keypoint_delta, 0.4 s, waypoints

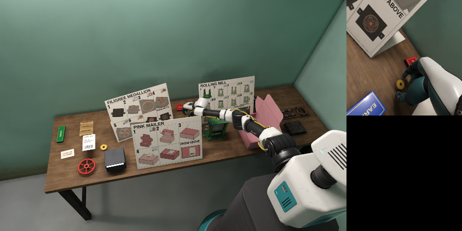R 144 1291 1062, 0 100 0, -67 0 74, 25, tips 15 19 125, 15 75 125, 6 43 74, -10 40 66, -22 39 60. Base. Camera 1319, 3 77 63, 100 -3 0

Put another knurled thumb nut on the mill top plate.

R499510499498501504504501497t500499500i500501500m500500500r500500499l500500500 B500500500
